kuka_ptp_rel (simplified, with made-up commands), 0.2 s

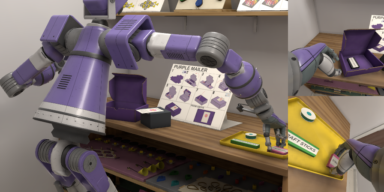R joints 54 93 -73 84 60 -22 33, 349 -640 27, -15 -21 -97, 95 -30 -9, 46, tips 15 15 124, 24 76 125, 6 76 125, -10 42 57. L joints -14 42 39 127 73 -60 26, 356 341 133, 15 -56 -82, -96 -27 0, 31, tips 15 -24 125, 24 -70 126, 6 -70 125, -10 -40 66. Torso joints 467. Base. Camera -1154 -1120 524, 79 58 -19, 59 -81 0

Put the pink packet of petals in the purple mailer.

R: PTP_REL {A1 0.35, A2 -0.66, A3 0.64, A4 -0.21, A5 -0.03, A6 -1.04, A7 -0.31}
R: GRIP(31.3)
